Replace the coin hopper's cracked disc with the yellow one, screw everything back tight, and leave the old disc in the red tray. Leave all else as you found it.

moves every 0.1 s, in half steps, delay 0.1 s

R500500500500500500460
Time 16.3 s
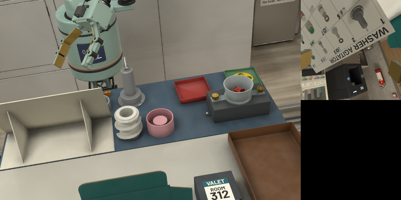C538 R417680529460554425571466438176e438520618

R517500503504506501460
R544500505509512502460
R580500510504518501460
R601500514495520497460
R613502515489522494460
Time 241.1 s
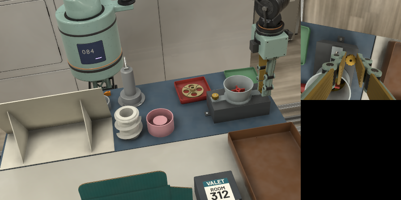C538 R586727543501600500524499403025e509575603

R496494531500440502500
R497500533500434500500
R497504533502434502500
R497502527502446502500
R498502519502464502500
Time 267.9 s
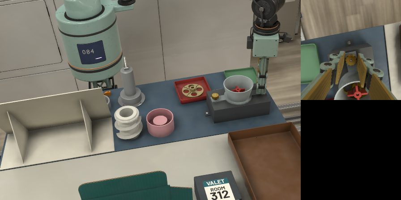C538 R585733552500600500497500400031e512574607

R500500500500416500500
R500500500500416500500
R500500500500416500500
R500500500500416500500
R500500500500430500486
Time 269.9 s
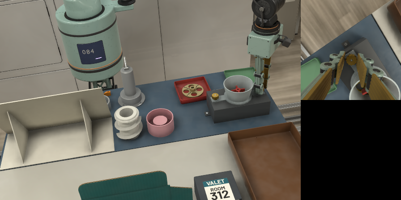C538 R585733552500600500451500413031e512574607

R500500498500418500500
R500500500500416500500
R500500500500416500500
R500500500500416500500
R500500500500416500500
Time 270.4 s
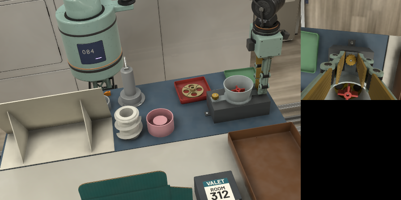C538 R585733552500600500524500403031e511574607

R500500500500416500500
R500500500500416500500
R500500500500422500486
R500500500500460500500
R500500500500506500500
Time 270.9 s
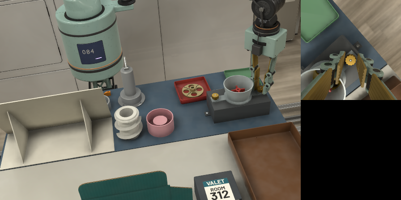C538 R585733552500600500578500437026e512574607

R500500500500548500500
R500500500500574500500
R500500500500584500500
R500500500500586500500
R500500500500584500500
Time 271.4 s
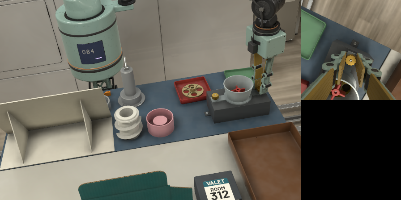C538 R585733552500600500528500404025e511574607

R500500500500584500500
R500500500500584500500
R500500500500584500500
R500500502500584500500
R500500502500570500500
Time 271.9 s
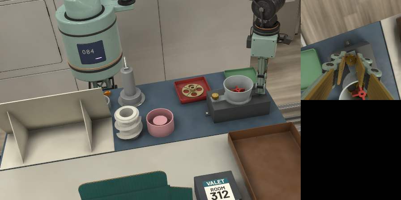C538 R585733552500600500454500411025e512574607

R500500502500538500500
hold
hold
R500500502500488500510
R500500502500472500505
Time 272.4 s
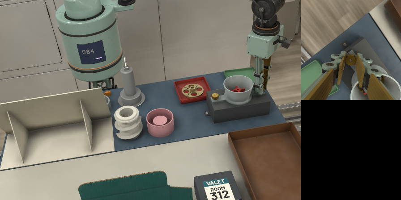C538 R585733552500600500441500419025e512574607

R500500502500446500500
R500500500500426500500
R500500500500416500500
R500500500500416500500
R500500500500416500500
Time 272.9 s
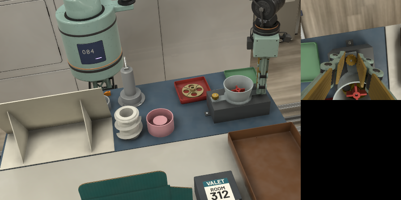C538 R585733552500600500500500400031e512574607

R500500500500416500500
R500500500500416500500
R500500500500416500500
R500500500500416500500
R500500500500436500486
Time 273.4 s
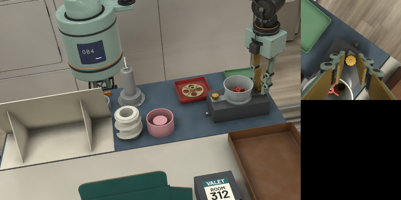C538 R585733552500600500569500428031e512574607

R500498500500480500500
R500500500500524500500
R500500500500560500500
R500500500500578500500
R500500500500584500500
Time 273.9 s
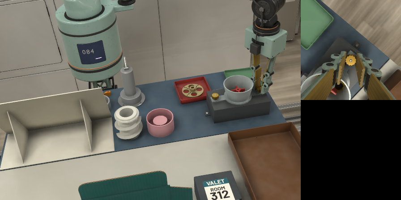C538 R585733552500600500550500414025e512574607

R500500500500584500500
R500500500500586500500
R500500500500586500500
R498500500500584500500
R498500500500584500500
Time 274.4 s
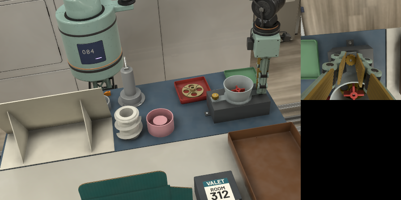C538 R585733552500600500476500403025e511574607

R498500502500580500510
R500500502500548500505
R500500502500502500500
R500500502500458500500
R498500500500430500500
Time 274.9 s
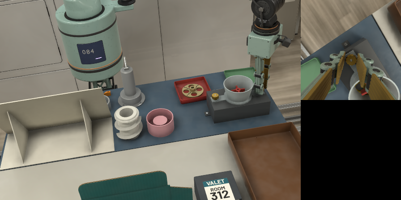C538 R585733552500600500454500411030e511574607

R498500500500418500500
R500500500498416500500
R500500500498416500500
R500500500500416502500
R500500500500414502500
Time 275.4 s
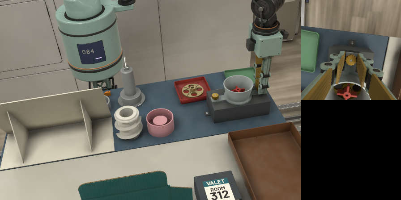C538 R585733552500600500527500404030e511574607

R500502500500414500500
R500500500500416500500
R500500498500430500486
R502500500500470500500
R500500500500516500500
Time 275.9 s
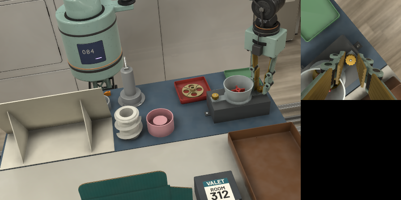C538 R585733552500600500577500437028e512574607

R500500500500554500500
R500500500500576500500
R500500500500586500500
R500500500500586500500
R500500500500586500500
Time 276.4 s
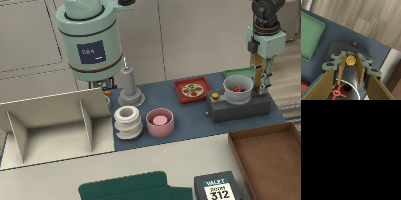C538 R585733552500600500526500403025e512574607

R500500500500586500500
R500500500500586500500
R500500500500586500500
R500500500500584500510
R500500502500558500505
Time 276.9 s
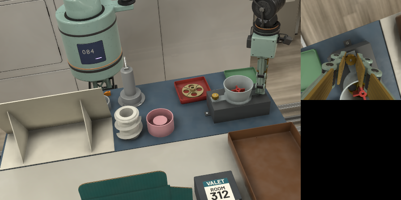C538 R585733552500600500452500412026e512574607

R500500502500514500500
R500498500500470500500
R500498498500438500500
R500500500500440500500
R500502500500462500482
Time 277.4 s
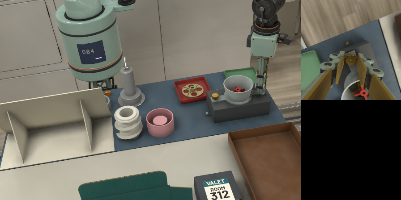C538 R585733552500600500473500404031e512574607

R500500500500482500500
hold
hold
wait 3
R500500502500504500500
R500500502500526500500
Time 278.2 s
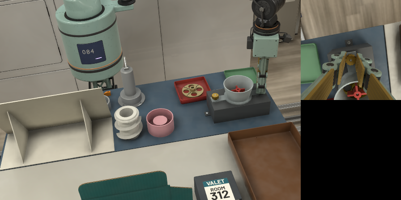C538 R585733552500600500481500402025e512574607

R500500500500550500500
R500500500500564500500
R500500502500562500500
R500500502500540500500
hold
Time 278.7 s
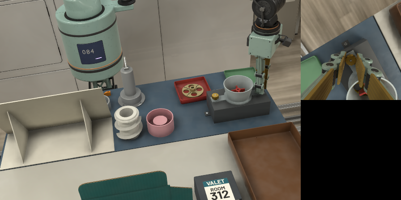C538 R585733552500600499442499418025e512574607

hold
hold
R500500502500500500510
R500500502500500500508
hold
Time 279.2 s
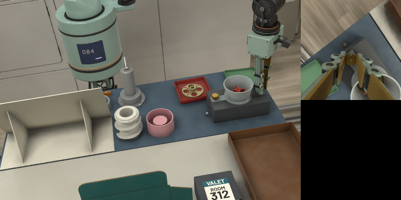C538 R585733552500600499440499420035e512574607

hold
R500484498
R500456500
R496424499
R490404500502496500500
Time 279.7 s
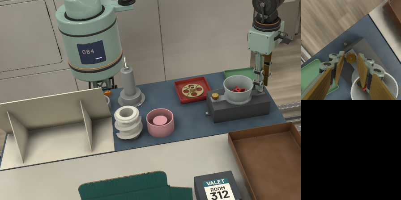C538 R585725552500600499440499420033e509569609

R470412494502484500500
R439442490500468500500
R407476486500452502500
R386492483500442502500
R377498480502436502500
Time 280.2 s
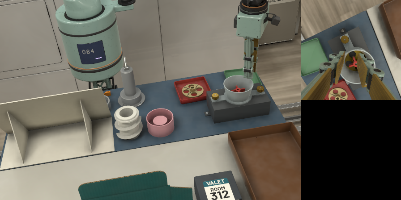C538 R568711549501600499468499405033e495554610

R374500481502436502500
R388512482501442504500
R411532486501452504500
R445558491501466504500
R474574495501478504500
